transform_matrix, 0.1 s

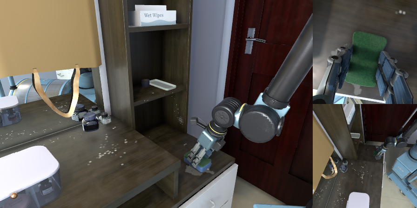R 535 356 38, 29 27 -92, 71 -70 1, 52. Camera -148 455 557, 91 9 -40, 9 -100 -2
matrix: 0.644 0.710 0.286 0.535 0.656 -0.704 0.271 0.356 0.393 0.013 -0.919 0.038; gripper: 0.052

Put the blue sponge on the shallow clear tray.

matrix: 0.644 0.712 0.279 0.512 0.657 -0.702 0.276 0.380 0.392 0.005 -0.920 0.037; gripper: 0.051
